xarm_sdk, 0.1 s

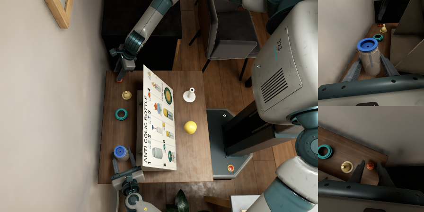R 676 -227 66, 40 12 -91, 28 -96 0, 43. L 636 175 56, 30 -82 -50, -94 -34 0, 61. Base. Camera 501 321 1068, -4 -35 -94, -100 1 4
right.set_servo_cartesian([676.1, -227.3, 65.7, -179.7, -24.9, 15.9])
right.set_gripper_position(286)
left.set_servo_cartesian([635.5, 174.8, 55.6, -179.9, -60.1, -70.2])
left.set_gripper_position(405)
base.move(0.0, 0.0, 0.0)

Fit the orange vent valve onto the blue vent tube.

right.set_servo_cartesian([676.7, -226.0, 59.8, -179.7, -24.9, 15.9])
left.set_servo_cartesian([635.7, 174.7, 55.2, -179.9, -60.1, -70.2])
left.set_gripper_position(362)
base.move(0.1, 0.1, 0.0)
